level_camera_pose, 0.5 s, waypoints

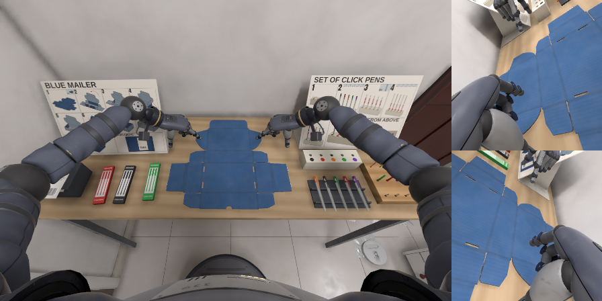R 182 569 454, -10 99 3, -96 -11 26, 72, tips 15 -12 123, 16 105 124, 6 43 74, -10 40 66, -21 39 60. L -158 570 454, 10 99 3, -96 10 -26, 72, tips 15 12 123, 16 -106 124, 6 -43 74, -10 -40 66, -21 -39 60. Base. Head 0 54. Camera 670, 0 81 58, 100 0 0
R545642363490599503404489526072t500500500i500500500m500500500r500500500l500500500 L461642364510599503404510474072t500500500i500500500m500500500r500500500l500500500 B500500500 E500500

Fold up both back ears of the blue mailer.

R543651364490599503404489526045t500518497i500479492 L463652364510599503404510474045t500482497i500522492m500500501
